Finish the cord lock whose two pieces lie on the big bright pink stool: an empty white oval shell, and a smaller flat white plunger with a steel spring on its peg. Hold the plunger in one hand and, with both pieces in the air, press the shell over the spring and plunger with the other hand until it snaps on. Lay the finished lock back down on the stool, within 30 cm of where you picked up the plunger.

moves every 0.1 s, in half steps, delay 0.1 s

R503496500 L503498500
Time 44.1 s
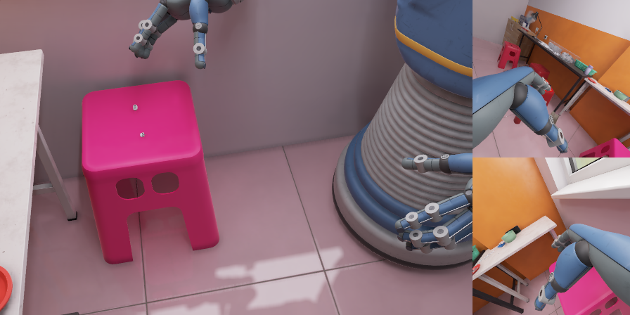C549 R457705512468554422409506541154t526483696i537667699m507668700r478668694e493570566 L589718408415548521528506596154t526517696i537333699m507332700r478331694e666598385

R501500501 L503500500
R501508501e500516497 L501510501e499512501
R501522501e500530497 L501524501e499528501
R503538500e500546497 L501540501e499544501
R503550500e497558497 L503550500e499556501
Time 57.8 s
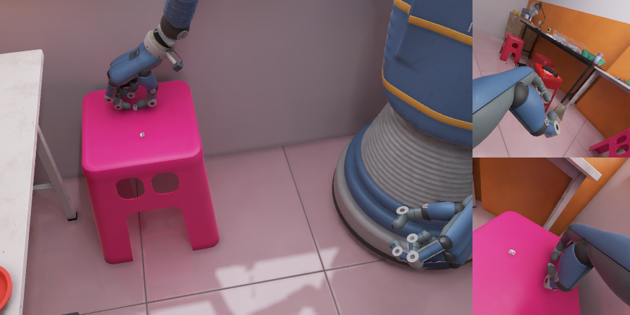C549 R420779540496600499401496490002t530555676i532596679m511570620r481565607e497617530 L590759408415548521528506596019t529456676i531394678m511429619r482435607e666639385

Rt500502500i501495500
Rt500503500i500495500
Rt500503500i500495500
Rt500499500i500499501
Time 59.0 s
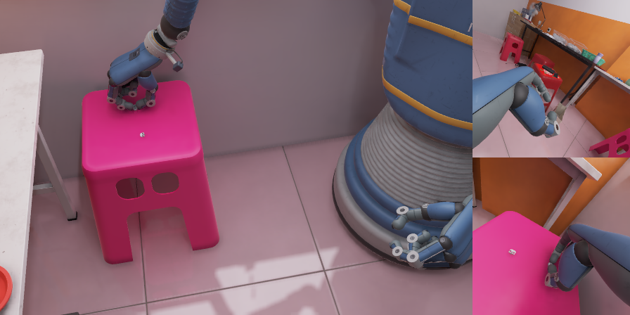C549 R420779540496600499401496490000t529558676i533589678m511569610r481565597e498617530 L590759408415548521528506596019t529456676i531394678m511429619r482435607e666639385

hold
hold
hold
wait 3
R509500492
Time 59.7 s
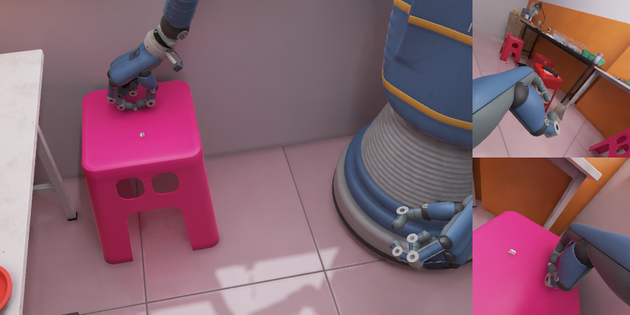C549 R420779540496600499401496490000t529558676i533589678m511570608r481567595e498617530 L590759408415548521528506596019t529456676i531394678m511429619r482435607e666639385

R517500483
R529498469
R536498460
R541498453
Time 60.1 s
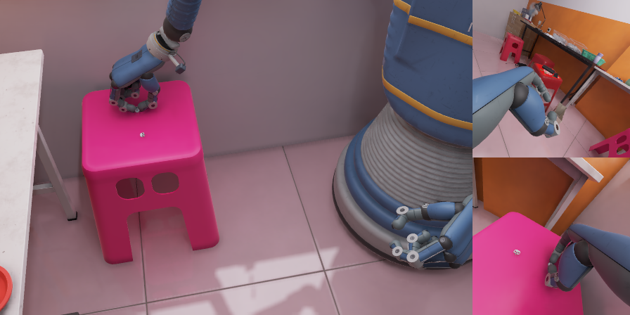C549 R424779536496600499401495490000t529558676i533589678m511570608r481567595e499616525 L590759408415548521528506596019t529456676i531394678m511429619r482435607e666639385

R542500451
R544500453
R544500453
R544498450
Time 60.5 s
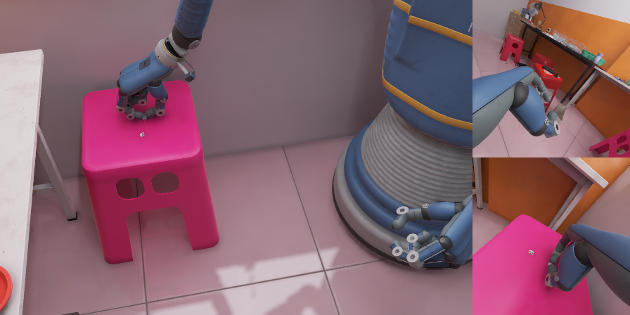C549 R430779528495600499401495490000t529558676i533589678m511570608r481567595e504616516 L590759408415548521528506596019t529456676i531394678m511429619r482435607e666639385

R544498450
R544498450
R544498450
R544498450
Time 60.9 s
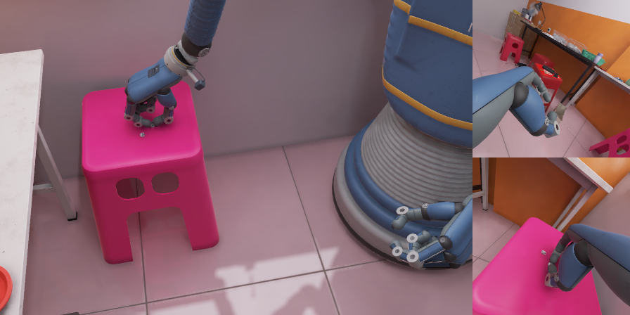C549 R437779520495600499401495490000t529558676i533589678m511570608r481567595e509615507 L590759408415548521528506596019t529456676i531394678m511429619r482435607e666639385

R542498451
R538498455e533510452
R533498462
R524498470
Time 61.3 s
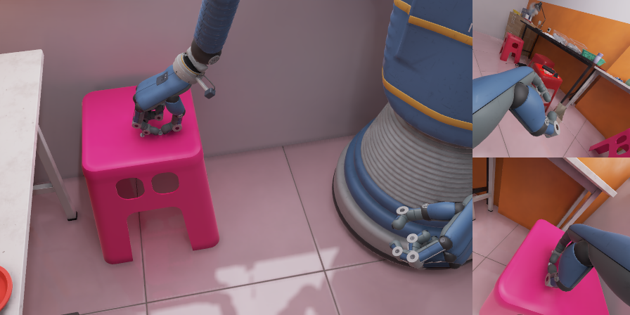C549 R443779512495600499401495490000t529558676i533589678m511570608r481567595e515615499 L590759408415548521528506596019t529456676i531394678m511429619r482435607e666639385

R520498480
R513498488
hold
R504498499500498500500
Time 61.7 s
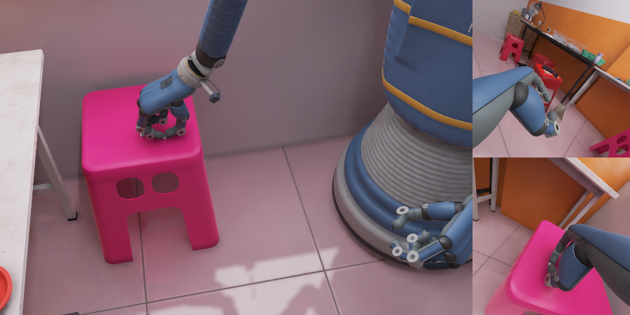C549 R446779509496600499401496490000t529558676i533589678m511570608r481567595e517615496 L590759408415548521528506596019t529456676i531394678m511429619r482435607e666639385

hold
hold
Rt501502499m500500499
Rt500501500i500499500
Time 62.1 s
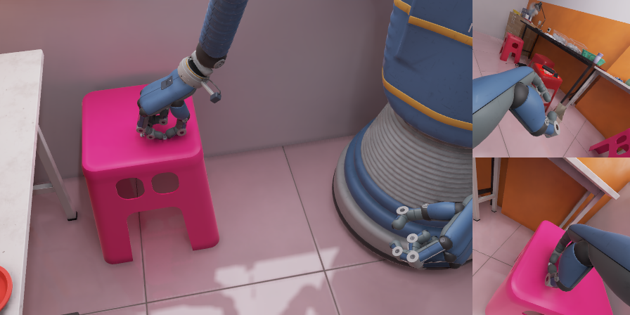C549 R446779509496600499401495489000t529558676i533589678m511570608r481567595e517615496 L590759408415548521528506596019t529456676i531394678m511429619r482435607e666639385

Rt500499500i500501500m500500501
Rt500498500i500502500m500500501
Rt500496500i500504500
R500498500t500495500i499505500
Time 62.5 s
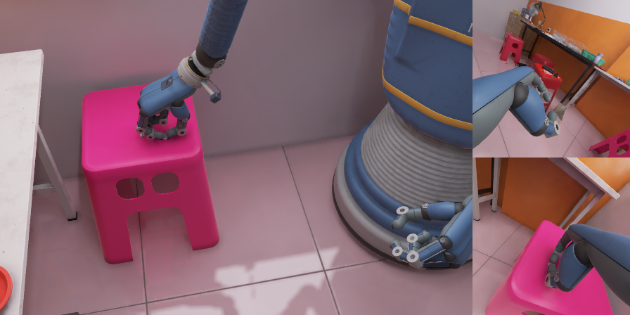C549 R446779509496600499401496489000t529556676i533591678m511570608r481567595e517615496 L590759408415548521528506596019t529456676i531394678m511429619r482435607e666639385

hold
Rt500497500i499503500
R501494501t500497501
R501474501
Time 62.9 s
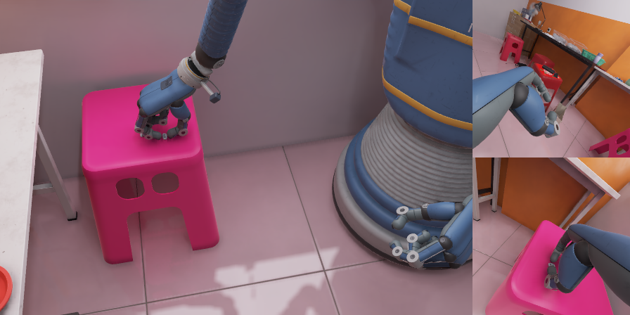C549 R446779509496600499401496489004t529553675i532595677m511570608r481567595e517615497 L590759408415548521528506596019t529456676i531394678m511429619r482435607e666639385

R499454501500496500500i500501501
R492448500500484500500t500501500m500500503r500499503
R485458498500468500500t501502500r500498507
R480478499500458500500m500500508r500498508
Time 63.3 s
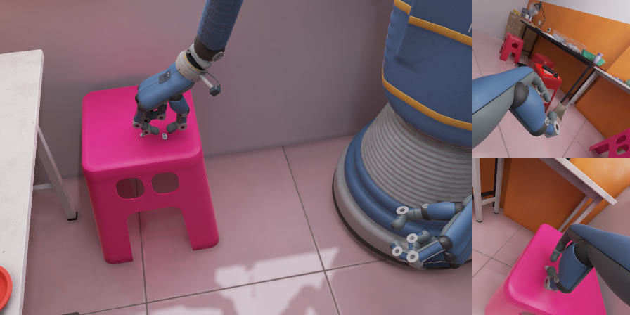C549 R445773509496600499402496481005t529552676i532596678m511570610r481566598e515608501 L590759408415548521528506596019t529456676i531394678m511429619r482435607e666639385

R477488499499454499500m499500508r500499507
R479492500499454499500t500501500m500499505
R476492500497454500500m500500503r500500503e445502595
R477492499497454500500e449508593
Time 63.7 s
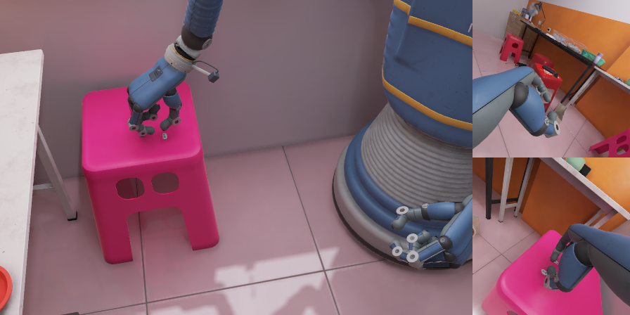C549 R441772509497600499411496455003t530553676i532596678m511569618r481565605e507606516 L590759408415548521528506596019t529456676i531394678m511429619r482435607e666639385

R477494499497454500500e454512592
R477494499497454500500e456516592
R477494499497454500500m500500501e459520590
R476492500497454500500e464524580
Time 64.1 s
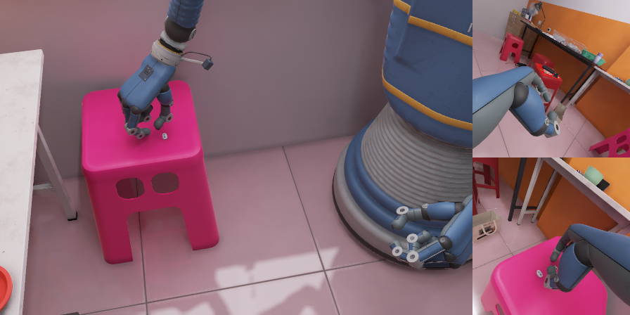C549 R437771508498600498427497432003t530553676i532596678m511570619r481565606e500606531 L590759408415548521528506596019t529456676i531394678m511429619r482435607e666639385

R476492500497454500500
R476492500496454501500
R476494500496454501500
R477494502499454501500
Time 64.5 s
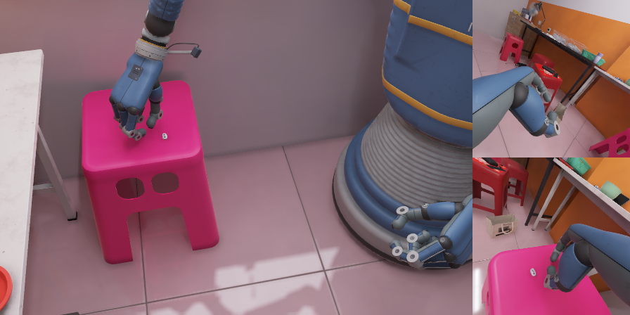C549 R432771508499600496449496414003t530554676i532596678m511570620r481565606e496611541 L590759408415548521528506596019t529456676i531394678m511429619r482435607e666639385

R477494502499454501500
R477494499499456501500
R477494499499456501500
R477496499500456500500
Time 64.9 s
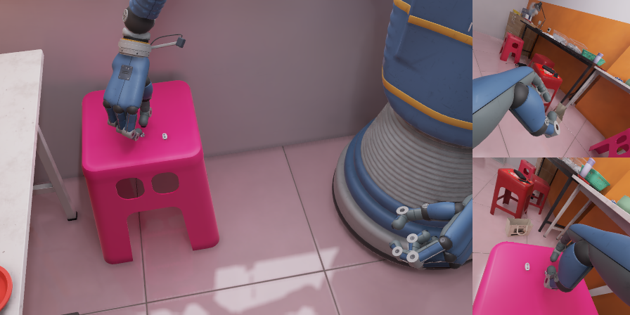C549 R428771508500600495475495403003t530554676i532596678m511570620r481565606e494619539 L590759408415548521528506596019t529456676i531394678m511429619r482435607e666639385

R479496500500456500500
R482496500500460500500
R486498502499468501500
R493504507499480501500
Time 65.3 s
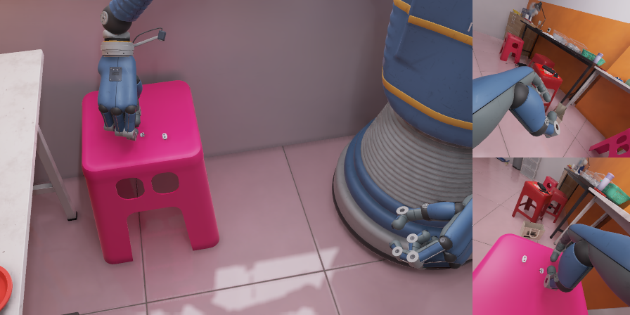C549 R424771508501600495500495400003t530554676i532596678m511570620r481565606e493630538 L590759408415548521528506596019t529456676i531394678m511429619r482435607e666639385

R498512513499490501500
R502512511499496501500
hold
hold
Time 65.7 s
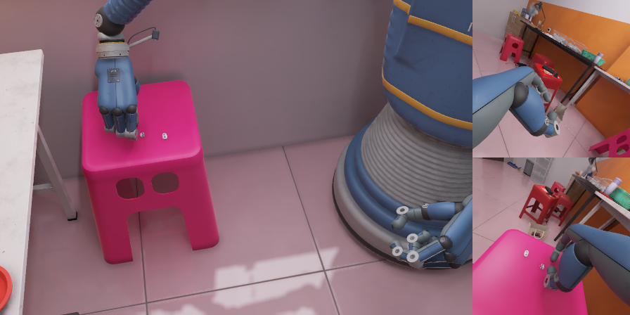C549 R424773509502600495506495400003t530554676i532596678m511570620r481565606e492635539 L590759408415548521528506596019t529456676i531394678m511429619r482435607e666639385

hold
hold
R510500502
R518508502501498501500
